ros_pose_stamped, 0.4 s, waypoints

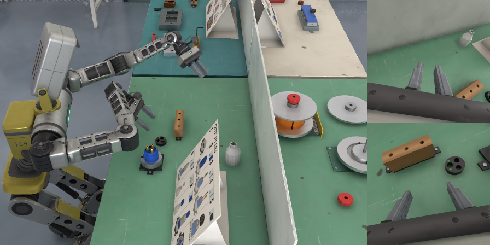R 428 76 42, 67 -23 -71, -32 -95 0, 72. L 680 212 181, 57 -59 -57, -72 -70 0, 23. Base. Camera 442 -1343 1214, 7 76 -64, 99 -11 -2
right_pose: {position: {x: 0.4281, y: 0.0759, z: 0.0423}, orientation: {x: 0.911, y: -0.150, z: 0.378, w: 0.062}}
right_gripper: {position: 0.0725}
left_pose: {position: {x: 0.6801, y: 0.2121, z: 0.1805}, orientation: {x: 0.816, y: -0.345, z: 0.427, w: 0.180}}
left_gripper: {position: 0.0230}
base: {forward: 0.0000, left: 0.0000, turn_left: 0.000}

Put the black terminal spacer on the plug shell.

right_pose: {position: {x: 0.4511, y: 0.0083, z: 0.0369}, orientation: {x: 0.897, y: -0.144, z: 0.412, w: 0.065}}
left_pose: {position: {x: 0.6800, y: 0.2120, z: 0.1802}, orientation: {x: 0.816, y: -0.345, z: 0.427, w: 0.180}}
base: {forward: -0.0002, left: 0.0000, turn_left: 0.001}
